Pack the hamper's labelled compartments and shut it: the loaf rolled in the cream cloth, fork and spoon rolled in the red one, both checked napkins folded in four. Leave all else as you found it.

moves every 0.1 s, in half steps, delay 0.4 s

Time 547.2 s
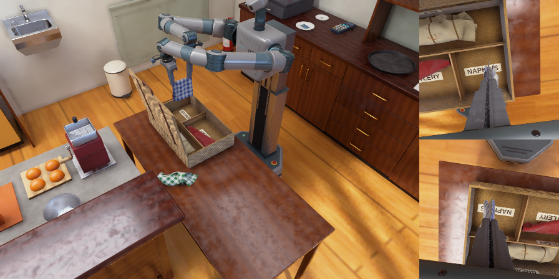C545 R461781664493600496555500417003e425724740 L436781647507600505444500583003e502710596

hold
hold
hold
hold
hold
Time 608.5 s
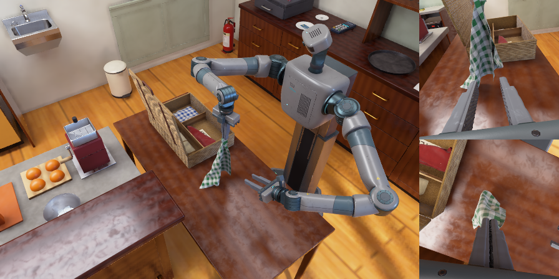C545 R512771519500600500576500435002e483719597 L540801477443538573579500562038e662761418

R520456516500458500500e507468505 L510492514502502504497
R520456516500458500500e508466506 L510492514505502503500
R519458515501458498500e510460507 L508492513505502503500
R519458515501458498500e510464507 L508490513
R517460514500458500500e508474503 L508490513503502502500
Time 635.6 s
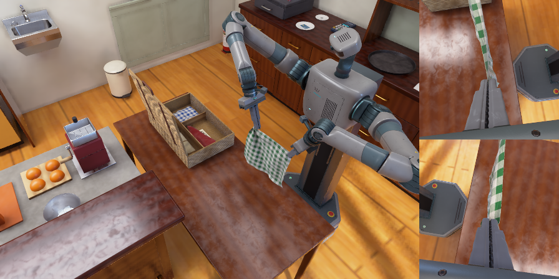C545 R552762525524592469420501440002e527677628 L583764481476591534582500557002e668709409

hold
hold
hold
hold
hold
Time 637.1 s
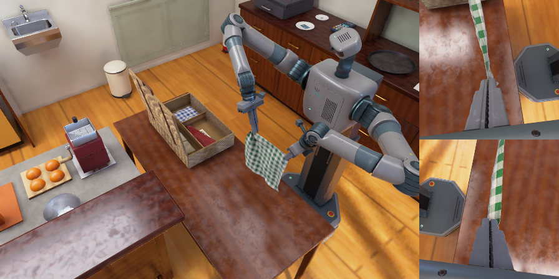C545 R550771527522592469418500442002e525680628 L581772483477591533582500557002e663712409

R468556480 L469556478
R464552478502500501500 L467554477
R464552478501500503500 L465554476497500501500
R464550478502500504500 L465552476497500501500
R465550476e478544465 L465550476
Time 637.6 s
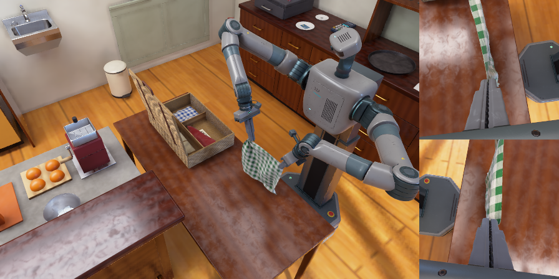C545 R546785526521593469418500443002e521684622 L576786482478592534583499556002e659718408

R464550475e473560472 L465550473
R462550474e475562473 L463548472497498501500
R459548474 L460548473
R458546473 L460546473
R459546472501500503500 L460546473498500499500
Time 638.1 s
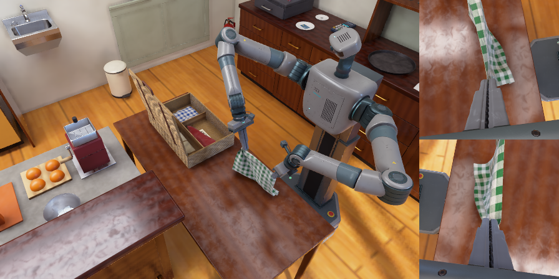C545 R538797521520593471418500443002e517692614 L569798476479592532583499556002e654725409

R459544472 L460544473
R459544472 L459544472
R459542472 L457542470497500501500
R457542470 L457542470e464522514
R456540469e488564472 L456540469
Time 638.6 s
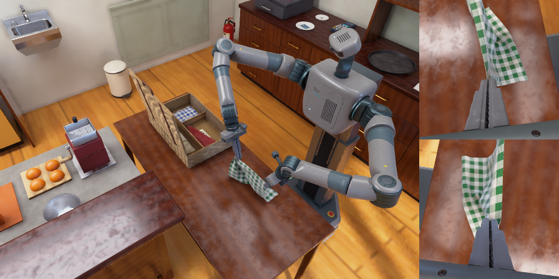C545 R529808514520594471418500443002e513703608 L560808470479593532582500557002e649731410

R454540471e488566475 L456540469
R454540471 L457540468497498501500
R454540471 L456540469
R457540470 L456540469
R457540470 L457540470498500499500
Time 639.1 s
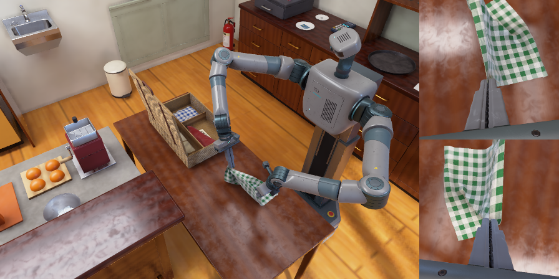C545 R520817508520594472418500443002e510713602 L550818464480593531583500556002e642737412

R459542472 L460542470
R459544472 L460544473
R460548473 L460546473497498501500
R462548474 L462546474
R462548474 L463546472
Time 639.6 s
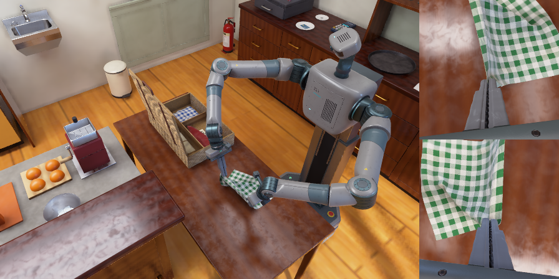C545 R510826501520594472418500443002e509724596 L541827457480593530583500556002e634743416

R464550475 L464548475497500501500
R465550476 L467550474
R467550477e516552448 L467548477
R472542481e516546453 L472540481
R480530486 L480530486
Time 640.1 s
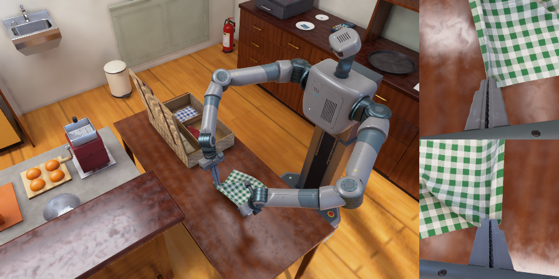C545 R501837495520594472418500443002e510735588 L532837451480594529582499557002e627750421

R490518493 L490518493
hold
hold
L502500501498500499500
hold
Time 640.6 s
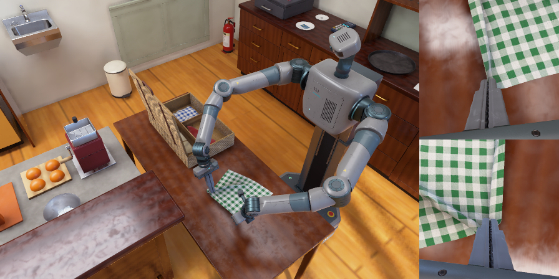C545 R494847490520594471418500443002e512745580 L525847446481594529583500556002e619757428

hold
hold
R493498500500500500514 L498500496500498500514
R487498498500500500518 L491500492500500500518
R482498497 L489500488
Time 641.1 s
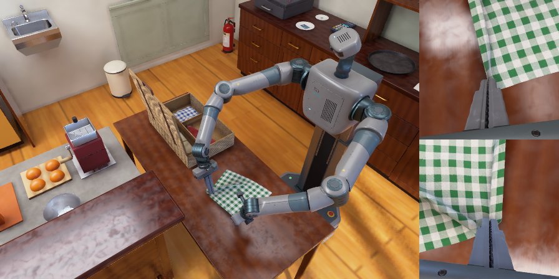C545 R493848490519594471418499443002e513746579 L524848446481594528583500556002e619758428

R481498499500500500522 L486496488500500500505
R480498501 L489496488
R480498501502500501526 L488496489499500502503
R479498502 L489498488
R482496502 L491498489
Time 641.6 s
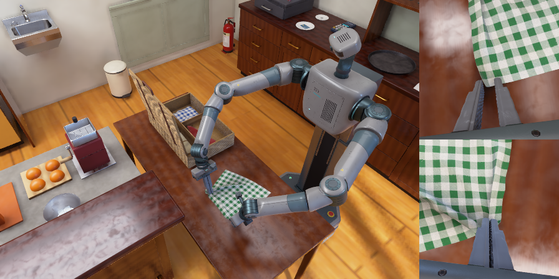C545 R492848489520594471418500443002e513747578 L523848444481594528583500556020e617758430

L494498491
R496496502
L502496501500500500500
hold
hold
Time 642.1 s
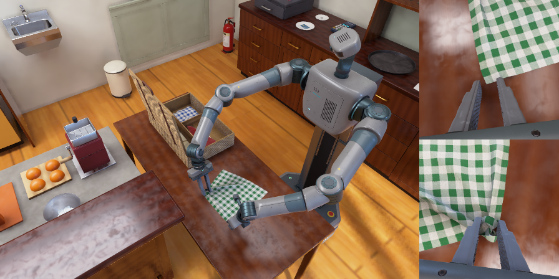C545 R487848489519594472418500443028e514749576 L520848441481594528583500556028e614759432

hold
hold
hold
R503498499
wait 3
R502478504502502501505 L501480498497500498506
R501458506505502503512 L502460494493500495512
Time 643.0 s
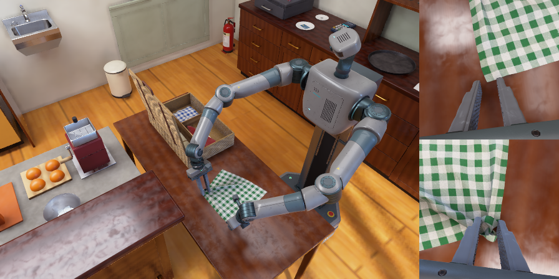C545 R486848489519594472418500443028e514750576 L519848441481594528583500556028e614759433

R500432507510500507500 L505434493490500493500
R505418511513500509500e500430490 L511416498488500492500
R517410517513500509500 L524410507487500491500
R531410526512500508500 L536410518488500492500
R545420533510500507500 L551418528490500493500
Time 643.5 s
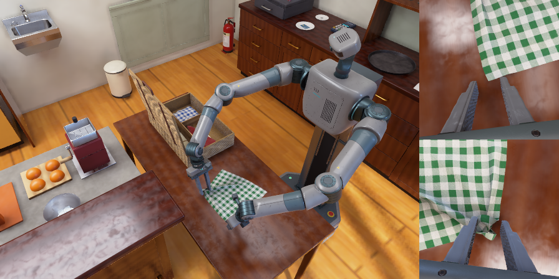C545 R486844490518595473417500444040e514747576 L519845440482595526583500556040e613757433

R553426539510500507500 L558426535490500493500
R561436542510500507500 L566436541492500494500e532440471
R564442544511500505500e505428525 L571442544493500493500
R571452549511500505500e507432522 L576452548491500492500
R574458551511500505500e509434518 L580460550491500492500
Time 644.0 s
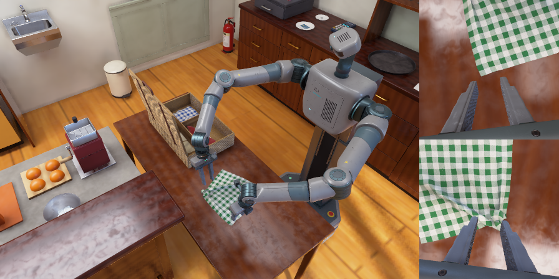C545 R491826494512598481417499444040e512730580 L525827443487598518583500556040e616743427

R577468553511500505500 L580468553491500492500
R577476553511500505500 L580476553491500492500
R567484547509500504500 L567484547493500493500
R552490538507498505500 L551492535495500494500
R531496522 L531496522
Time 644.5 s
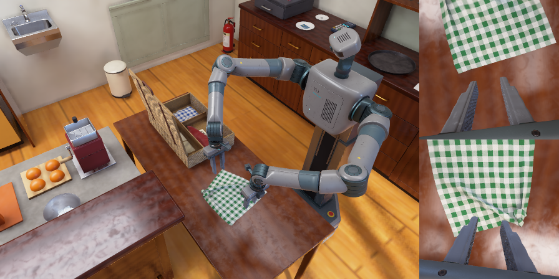C545 R505816503507599489417499444040e513713587 L540816452492599511582501557040e625730421

R515498510
hold
hold
hold
R496508502502496501500e495522494 L494508508498498499500
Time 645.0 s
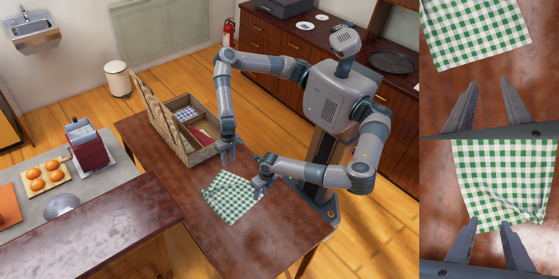C545 R516813511503600493418499443040e514703590 L552814460496600506582500557040e629725420

R488520504502490501500e488540499 L485520514498496499500
R478538504503482502500e485556497 L474536521497492498500
R469550503503476502500 L466548525497488498500
R468558504503472502500e487566491 L465558527496486499500
R471562504503472502500e487574491 L467562526496486499500
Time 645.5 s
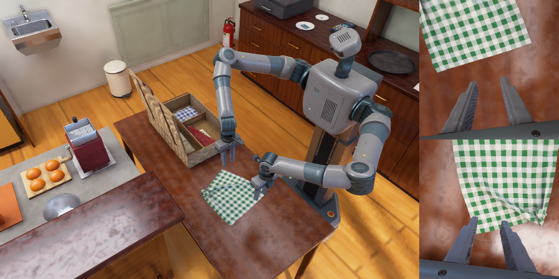C545 R516814511503600494419499442040e514704590 L551814461496600506582500557040e628725420

R473564503502472504500e489574488 L473566525497486498500
R478568504502472504500 L475566522497486498500
R482570502502474504500 L479570520497488498500
R486572500502478504500 L483570515e464546531
R488572499502482504500 L488572514497496501500e467544531
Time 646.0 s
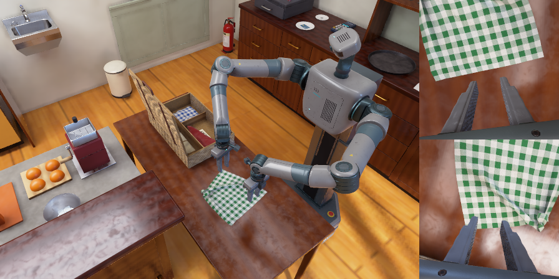C545 R509826512503600497430500428040e511716589 L544826466498600503577500564040e619731425

R493572500502488504500 L490572510497498501500
R497560501501492503500 L494560508
R500546500501494503500e501544488 L498546506498500499500
R500524500e501530496 L501526503
hold
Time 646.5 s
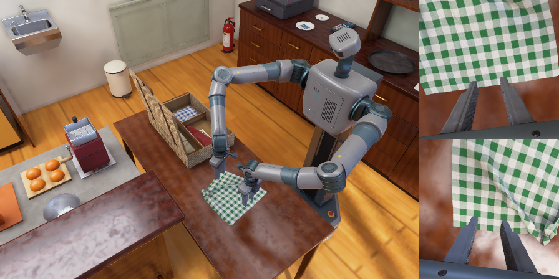C545 R505841512501600500444500417040e510728586 L540841469500600501572499569040e611740432

hold
R502498501
hold
hold
hold
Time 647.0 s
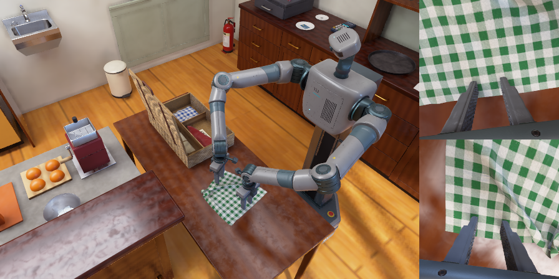C545 R505849512500600500446500416040e511735584 L539849470500600500572500569040e608746435

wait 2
R502500501 L503500499
hold
R502502501
R503502499 L502500501
R503502499 L502502501
R503502499
R503502502 L503502499
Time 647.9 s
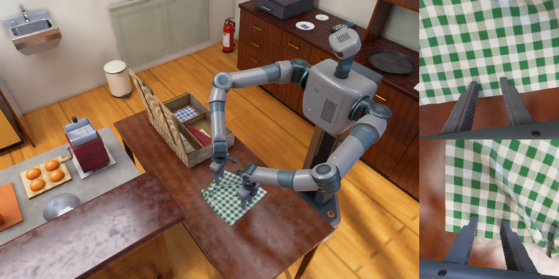C545 R505849512500600500446500416040e511736584 L539850470500600500572500569040e608746435

R504502508500504500500 L503502499
R506502516500506500500
R505502521500508500500 L502502501
R506502523500510500500
R506502523500510500500 L502502501
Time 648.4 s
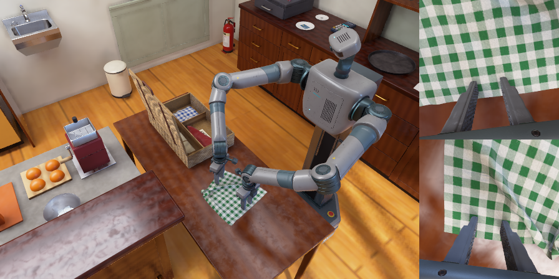C545 R505850512500600500446500416040e511736583 L539850470500600500572500569040e608746435

R509502523500510500500 L502502501
R509502523500510500500
R509502523500510500500
R509502523500510500500
R510502524500510500500
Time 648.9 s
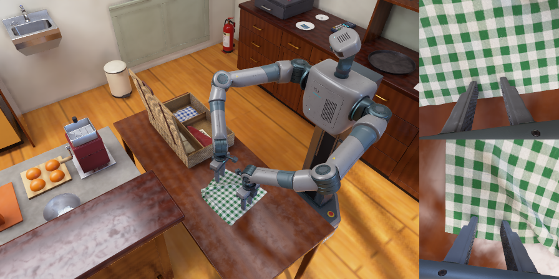C545 R506851516500600500441500419040e510736587 L539851470500600500572500569040e608747435

R511502522500510500500 L502500501
R511502522500510500500
R511502522501510498500
R514502522501510498500
R514502522500510500500
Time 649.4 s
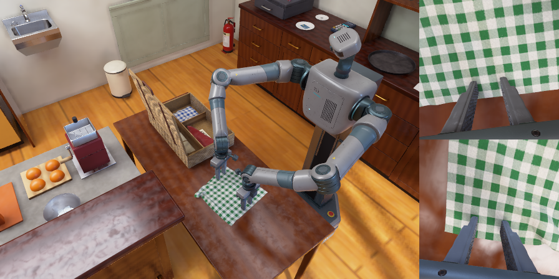C545 R507851520499600499435499424040e509735591 L539851470500600500572500569040e608747435

R514502522500510500500
hold
hold
hold
hold
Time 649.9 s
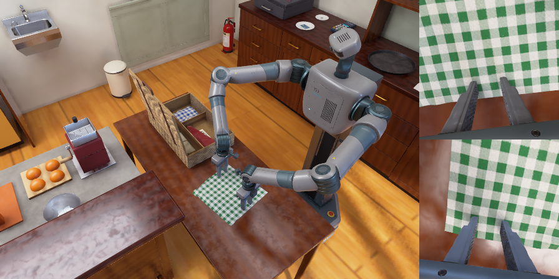C545 R509851524500600499430499429040e509734594 L539851470500600500572500569040e608747435

R503488502e498510506
R502474501e498510513
R496454495e498500513
R489442488e500484507
R479438478
R470444470
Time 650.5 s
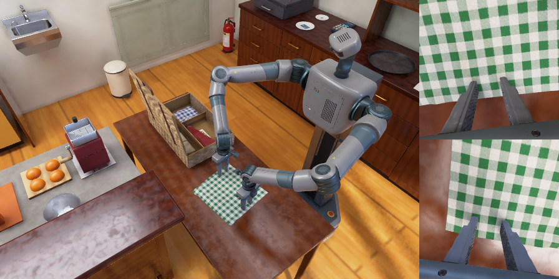C545 R510850526500600500428500430040e508734596 L539851470500600500572500569040e608747435

R461452461
R457462456
R454472454
R454480454
R460486460e507508454
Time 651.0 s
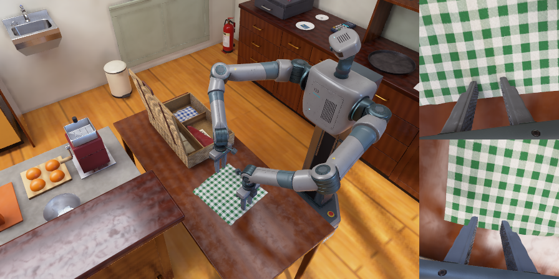C545 R506839522500600500428500430040e508731598 L539851470500600500572500569040e608747435

R472492471
R484494481
hold
hold
hold
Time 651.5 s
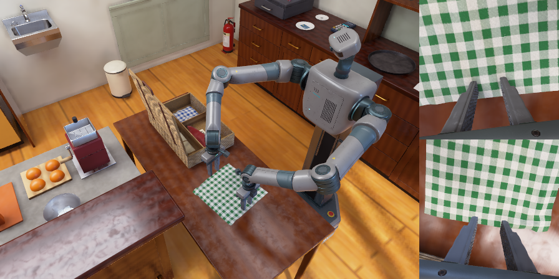C545 R496834513501600500428500430040e509731590 L539851470500600500572500569040e608747435

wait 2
R503510502 L503498499
R504522505 L503494499
R506540509 L502490501
R506548512 L500486500
R508556513
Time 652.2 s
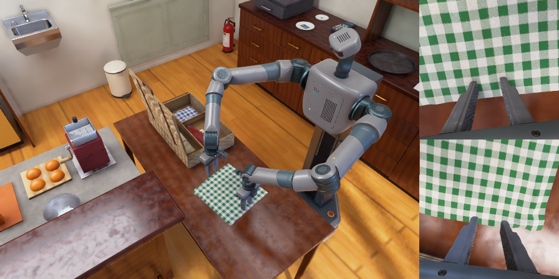C545 R494834511500600500428500430040e510731588 L539851470500600500572500569040e608746435

R506556512 L499492497
R507548507 L499498497
R505536506e503524485
R503520502
R503508502
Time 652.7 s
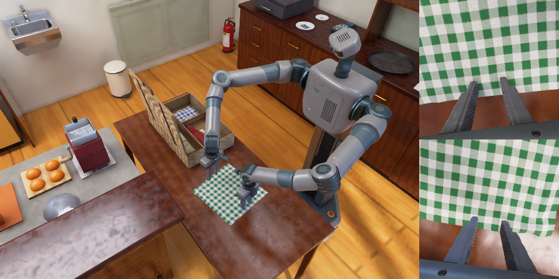C545 R495843513500600500428500430040e510736588 L539849470500600500572500569040e608746435

hold
hold
hold
hold
R503500499 L502502501
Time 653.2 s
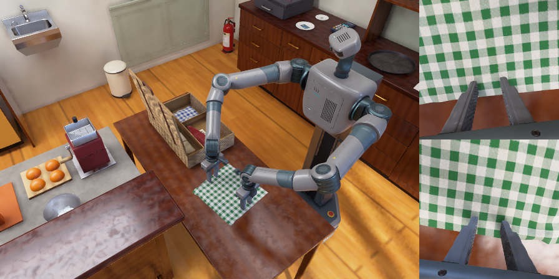C545 R495849514500600500428500430040e510740587 L538849469500600500572500569040e608746435

R503502499 L502504501
R503506499 L503506499
R502506501 L503506499
R502506501 L503506499
R502504501 L502506501
L502506501
R502504501500500500495 L502506501500498500495
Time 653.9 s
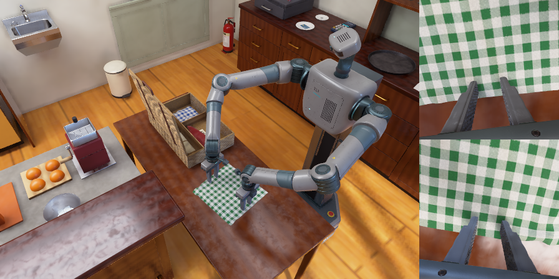C545 R496850514500600500428500430040e510740587 L538850469500600500572500569040e608746435

hold
hold
R502504501500500500497 L503504499
hold
hold
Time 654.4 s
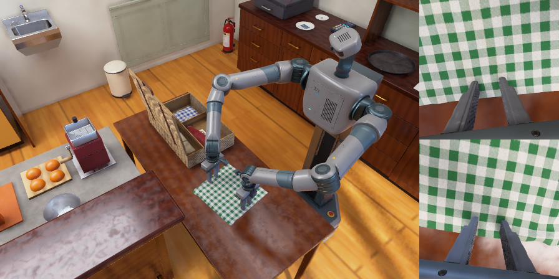C545 R496851514500600500428500430035e510741587 L538851469500600500572500570035e608747436

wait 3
R502502501500500500503
hold
R502504501500500500497
hold
hold
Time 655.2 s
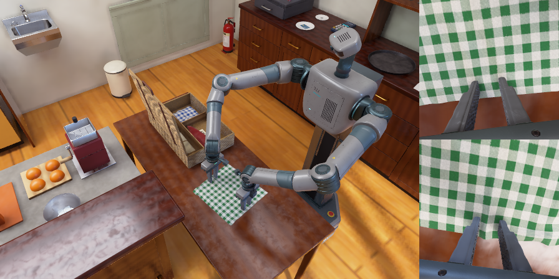C545 R496851514500600500428500430032e510741587 L538851469500600500572500570035e608747436

hold
hold
R502502501
hold
R502504501500500500503
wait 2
R503504502500500500497
hold
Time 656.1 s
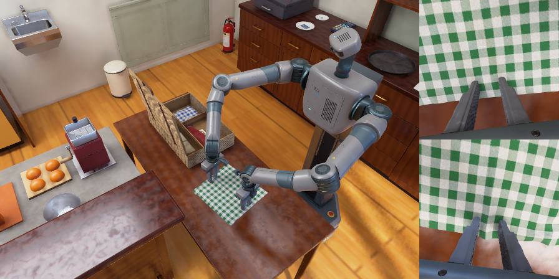C545 R495851514500600500428500430032e510741587 L538851469500600500572500570035e608747436

hold
hold
hold
hold
R502502501500500500503
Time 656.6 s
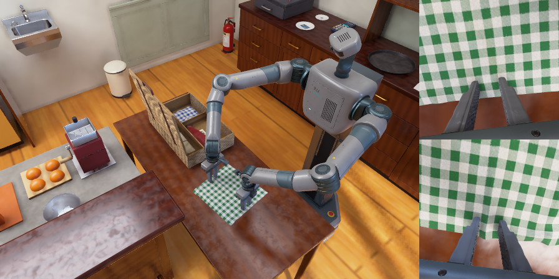C545 R495851514500600500428499430032e510741587 L538851469500600500572500570035e608747436

R502504501
hold
R502504501500500500497
hold
hold
L502506501
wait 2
